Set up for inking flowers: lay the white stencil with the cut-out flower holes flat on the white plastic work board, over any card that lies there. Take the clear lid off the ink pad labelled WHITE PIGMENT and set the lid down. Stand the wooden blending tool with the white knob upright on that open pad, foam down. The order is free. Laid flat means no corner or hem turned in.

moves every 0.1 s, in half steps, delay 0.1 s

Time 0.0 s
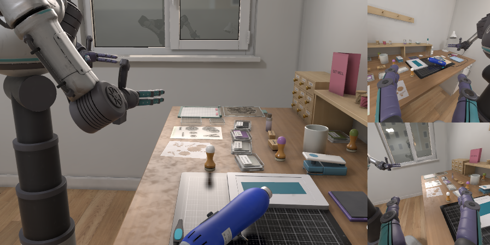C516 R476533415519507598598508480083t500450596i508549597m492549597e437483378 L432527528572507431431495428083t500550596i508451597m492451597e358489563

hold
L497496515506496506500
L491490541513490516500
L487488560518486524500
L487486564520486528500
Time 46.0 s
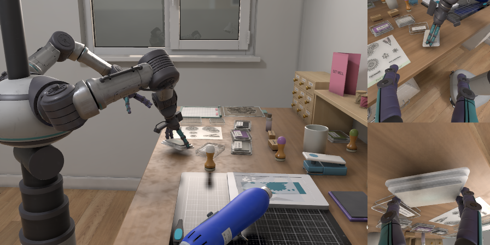C516 R495595522526593525436497577083t500452597i508551596m492546598e483528464 L457574556559564452432508427083t500550597i508450597m492451597e389518556

R582494453500532500500t500512503i500486504m500492502e519510464
R587498451500534500500t500513503i500485504m500491502e519516467
R586498449500534500500t500515504m500491502e514514472
R586498449500534500500e513516477
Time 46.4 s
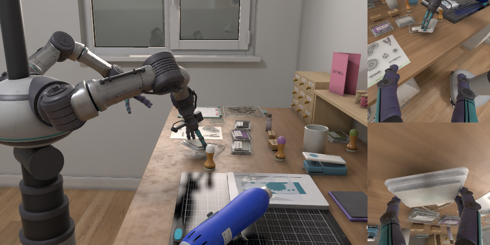C516 R513593512531593518456497590083t500451596i508550596m492544598e487528457 L457574556559564452432508427083t500550597i508450597m492451597e389518556

R587498451499534498500e510520485
R587498451499534498500
R585498451500534500500
R585498451500532500500
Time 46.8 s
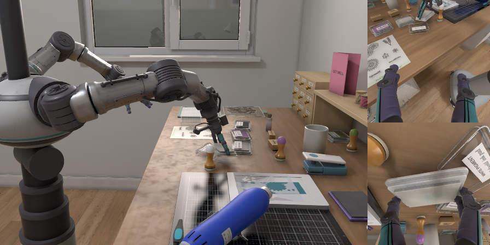C516 R532593501535593510480497598083t500451597i508550596m492544598e489533453 L457574556559564452432508427083t500550597i508450597m492451597e389518556

R573508458500528500500
R552524470500520500500
R532534483499512498500
R514536492
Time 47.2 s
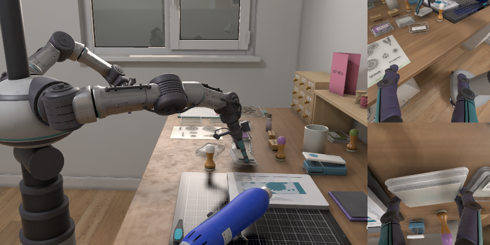C516 R546597493535593503498497600083t500451597i508550596m492544598e489542457 L457574556559564452432508427083t500550597i508450597m492451597e389518556

R502526499
R498512501
hold
R500504500500500500500
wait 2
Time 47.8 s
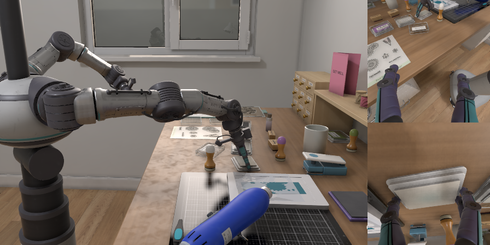C516 R547601493536593503500497600083t500451596i508550596m492544598e488547459 L457574556559564452432508427083t500550597i508450597m492451597e389518556

Rt500508502i500493502m500496501
Rt500499500i500500501m500500501
Ri500501500m500501500
Rt500499500
Ri500500499m500501499
Rt500499499i500501499m500502499
Rt500495497i500505497m500507497
Rt500491493i500507495m500513493
Rt500493495i500505496m500514492
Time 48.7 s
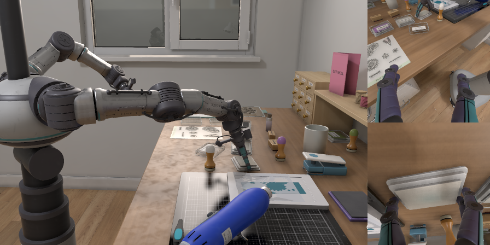C516 R547601493536593503500497600083t500448595i508553595m492547597e488547459 L457574556559564452432508427083t500550597i508450597m492451597e389518556

Rt500496497i500503498m500513492
Rm500504497
Rm500499500
Rm500497502
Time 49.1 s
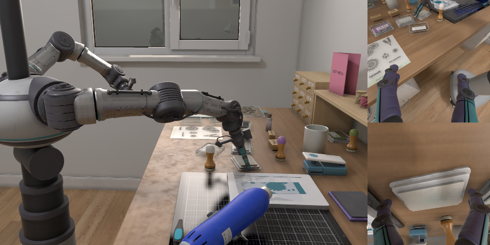C516 R547601493536593503500497600083t500441590i508559591m492560590e488547459 L457574556559564452432508427083t500550597i508450597m492451597e389518556

hold
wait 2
R495470498
R488442495500496500500
R471434488500486500500
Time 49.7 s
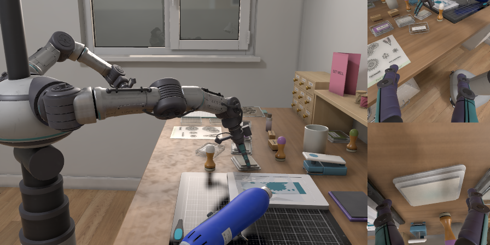C516 R546595493536593503498497600083t500441590i508559591m492558591e489541456 L457574556559564452432508427083t500550597i508450597m492451597e389518556

R451438481498476501500e509426425
R435442476498470501500e502434415
R422444474498466501500
R417452472496464502500
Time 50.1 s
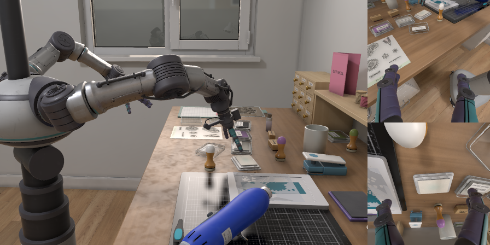C516 R535584489535593509481498598083t500441590i508559591m492558591e490529443 L457574556559564452432508427083t500550597i508450597m492451597e389518556

R418464471496464502500
R428478476496466502500
R442486481498472501500
R461492487498482501500
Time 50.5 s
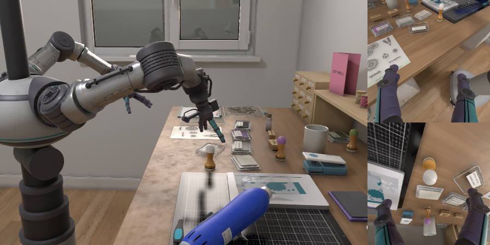C516 R519577483532594515456500590083t500441590i508559591m492558591e487521428 L457574556559564452432508427083t500550597i508450597m492451597e389518556

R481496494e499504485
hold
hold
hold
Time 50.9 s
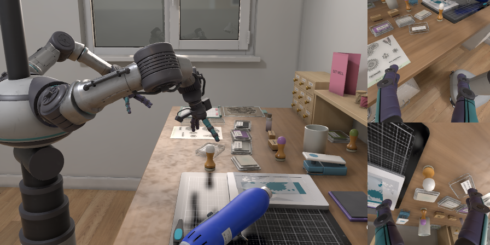C516 R515576482531594516452500588083t500441590i508559591m492558591e486521423 L457574556559564452432508427083t500550597i508450597m492451597e389518556

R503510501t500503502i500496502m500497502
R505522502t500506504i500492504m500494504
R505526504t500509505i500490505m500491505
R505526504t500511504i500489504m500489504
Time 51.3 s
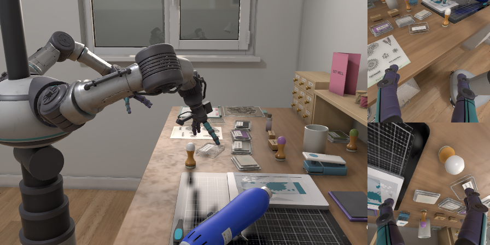C516 R516579482530594516452500588083t500444593i508554594m492555593e487522424 L457574556559564452432508427083t500550597i508450597m492451597e389518556

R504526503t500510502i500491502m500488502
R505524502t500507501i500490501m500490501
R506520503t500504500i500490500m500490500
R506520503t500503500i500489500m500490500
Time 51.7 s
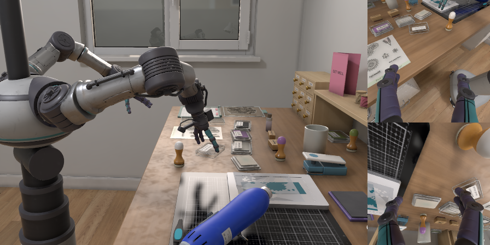C516 R517585483530594516452500588075t500455596i508542597m492542597e488524426 L457574556559564452432508427083t500550597i508450597m492451597e389518556

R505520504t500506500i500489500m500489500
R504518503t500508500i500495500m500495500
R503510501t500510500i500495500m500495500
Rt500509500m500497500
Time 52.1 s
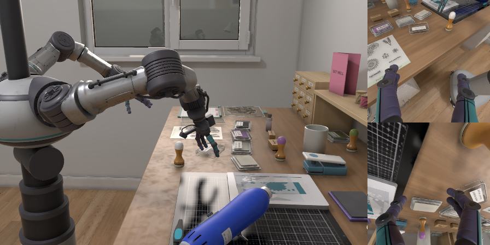C516 R518589484530594516452500588058t500462596i508532597m492532597e489525429 L457574556559564452432508427083t500550597i508450597m492451597e389518556

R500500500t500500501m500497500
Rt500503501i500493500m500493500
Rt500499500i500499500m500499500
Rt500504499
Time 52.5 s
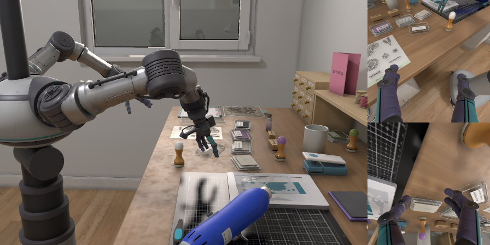C516 R518589484530594516452500588048t500467597i508527597m492527597e489525429 L457574556559564452432508427083t500550597i508450597m492451597e389518556

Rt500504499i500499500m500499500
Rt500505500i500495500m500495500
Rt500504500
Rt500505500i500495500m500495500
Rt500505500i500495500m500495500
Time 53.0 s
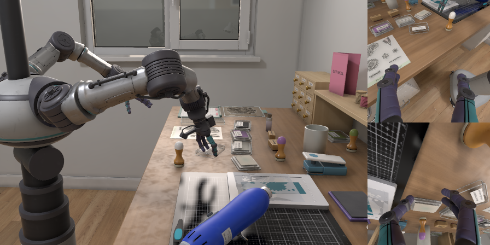C516 R518589484530594516452500588039t500473596i508523597m492523597e489525429 L457574556559564452432508427083t500550597i508450597m492451597e389518556

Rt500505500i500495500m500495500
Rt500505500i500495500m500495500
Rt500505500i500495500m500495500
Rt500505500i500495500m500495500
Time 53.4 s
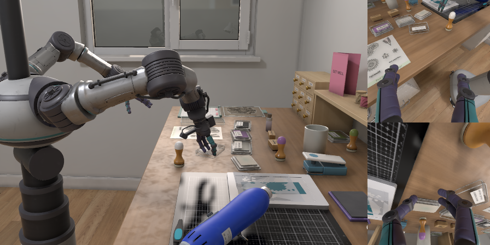C516 R518589484530594516452500588028t500478596i508518597m492518597e489525429 L457574556559564452432508427083t500550597i508450597m492451597e389518556

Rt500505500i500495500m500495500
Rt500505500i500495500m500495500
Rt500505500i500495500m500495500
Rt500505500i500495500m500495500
